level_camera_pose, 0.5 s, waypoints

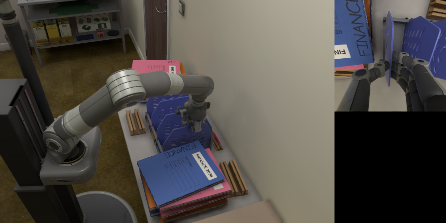R 132 958 955, -6 99 13, -31 -14 94, 0, tips 0 -13 175, 30 9 177, 0 9 178, -30 9 178. Base. Camera 1181, 1 67 74, 100 -1 0
R533739489494599513469486594000t500500500i500500500m500500500r500500500 B500500500

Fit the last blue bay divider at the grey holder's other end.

R533741489493599512469486594000t500499500i500501500m500501500
